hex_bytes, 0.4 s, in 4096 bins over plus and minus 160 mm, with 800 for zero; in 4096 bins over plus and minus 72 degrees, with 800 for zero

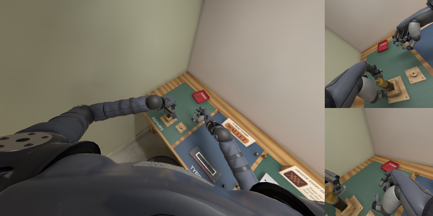R 196 615 310, -63 68 36, 50 0 87, 11, tips 18 28 106, 17 65 108, 7 43 74, -10 41 66, -21 39 59. L 44 596 332, 0 100 0, -65 0 -76, 32, tips 15 -23 124, 23 -70 125, 6 -71 125, -10 -40 66, -21 -39 59. Base. Head 12 60. Camera 734, 0 86 50, 100 0 0

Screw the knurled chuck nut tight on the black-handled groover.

800800800800800800E258008008008008008008008008008008008008008008007F97F67FF800809353AB6800800800800800800800800800800800800800800800800800800800800
